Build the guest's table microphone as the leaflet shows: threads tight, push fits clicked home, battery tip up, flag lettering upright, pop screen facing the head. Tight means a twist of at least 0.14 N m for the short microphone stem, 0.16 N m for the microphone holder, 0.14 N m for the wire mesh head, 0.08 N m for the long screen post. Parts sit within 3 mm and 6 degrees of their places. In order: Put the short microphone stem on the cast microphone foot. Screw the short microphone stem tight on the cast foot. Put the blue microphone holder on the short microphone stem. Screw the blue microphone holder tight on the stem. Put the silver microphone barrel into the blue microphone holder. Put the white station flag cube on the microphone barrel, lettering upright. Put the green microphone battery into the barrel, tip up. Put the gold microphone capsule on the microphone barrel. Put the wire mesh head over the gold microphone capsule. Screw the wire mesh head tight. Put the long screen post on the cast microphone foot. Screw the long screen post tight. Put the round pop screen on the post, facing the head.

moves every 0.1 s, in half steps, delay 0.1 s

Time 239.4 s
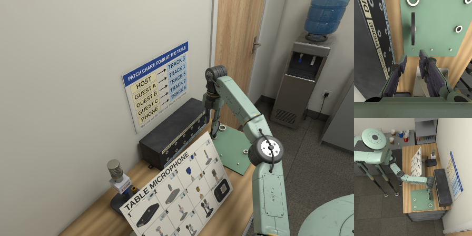C540 R527665443495600493579500439030e562638369

B506473500
B504481500
B503489500
hold
hold
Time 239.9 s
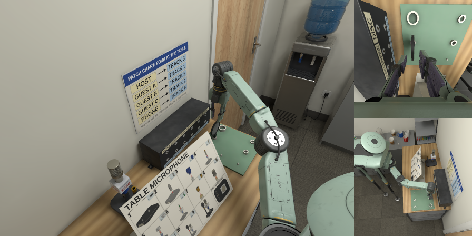C540 R534665452495600493579500439030e570638379

hold
hold
hold
hold
R500512500
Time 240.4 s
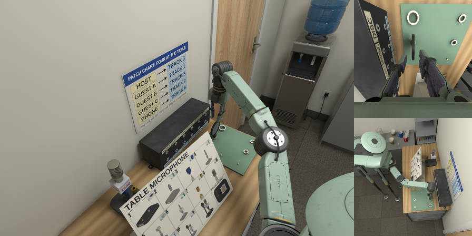C540 R534665452495600493579500439030e570638379

R500526500
R500544500
R503556499
R503552499
R502542501
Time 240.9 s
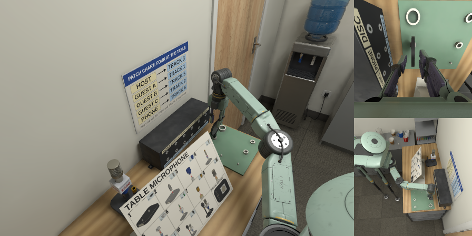C540 R534675452495600493579500439030e575643380

R500528500
R500518500
R500508500
hold
R498500499500500500470
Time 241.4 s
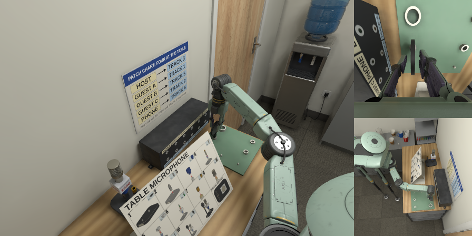C540 R534681452495600493579500439030e578646380

hold
R500500500
hold
hold
hold
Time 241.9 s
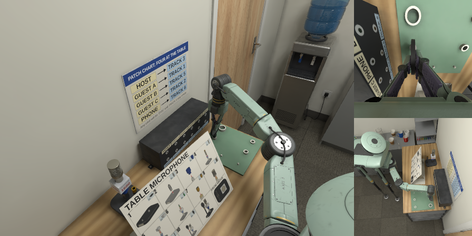C540 R534681452495600493579500439008e578646380

hold
hold
R500496500
R500472500
R498450499
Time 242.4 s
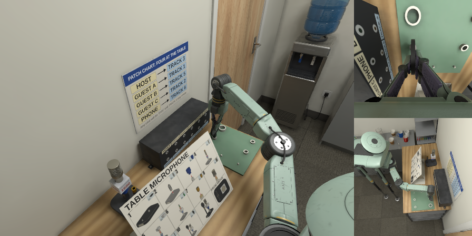C540 R534680452495600493579500439007e578646380

R489458488
R474476474
R455482455500498500500
R440476438
R434470429
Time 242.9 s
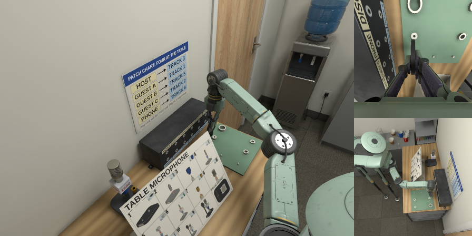C540 R527671444495600494580500440007e577642379

R431470426
R431470426497498501500
R431470426
R431468423
R432470424499498502500
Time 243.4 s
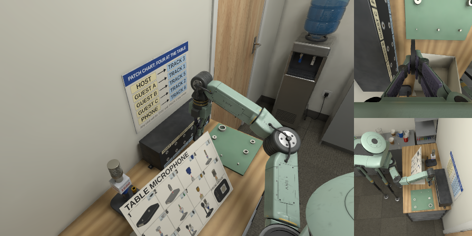C540 R508663424495600493580500440007e577636377

R432470424
R432470424e469484500
R432470424500498500500
R432472424
R432472424497498501500
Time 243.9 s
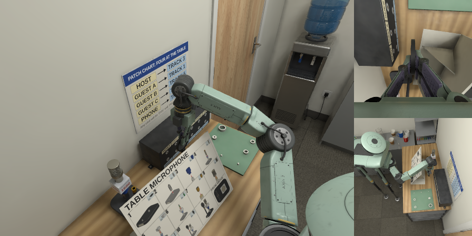C540 R490654403495600494581500442007e570630375

R431470423
R432470424500498500500
R432472424
R431474423499498502500e442482491
R431476426499498502500e432502502
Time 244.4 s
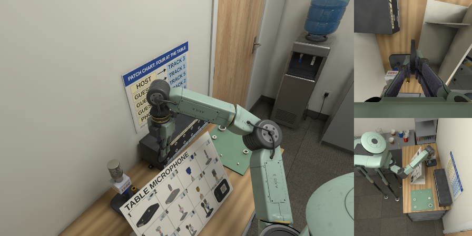C540 R471647381496600493582500443007e557623373

R430474424e427500496
R431476426500498500500e428488483
R431476426e430482477
R434478432499498502500e431490478
R449484449e445498482
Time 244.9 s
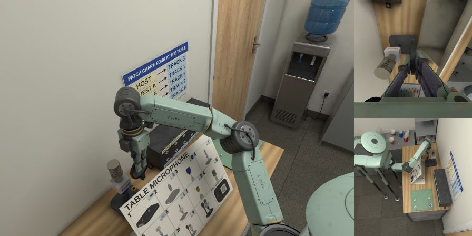C540 R452640361496600493583499444007e537620369

R467492467e463502488
R484496485
R496498495
hold
R500500500
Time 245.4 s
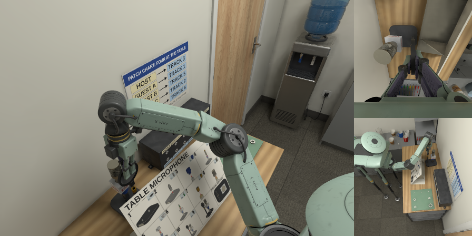C540 R446638354495600492583500445007e528620366

hold
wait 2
R500510500
R500520500
R502526501
R502526501
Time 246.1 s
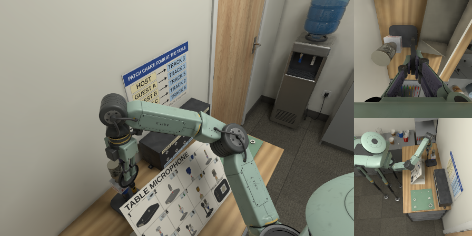C540 R446641354495600493583500445007e529621367

R500524500
R500520500
R500522500
R499526502
R497526501
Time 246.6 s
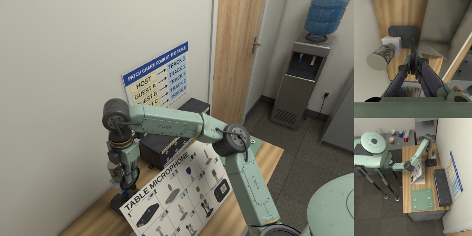C540 R446644354494600493583501444007e530622369

hold
R496520502
R496512502
R497506501
R500500500
R500498500500498500500
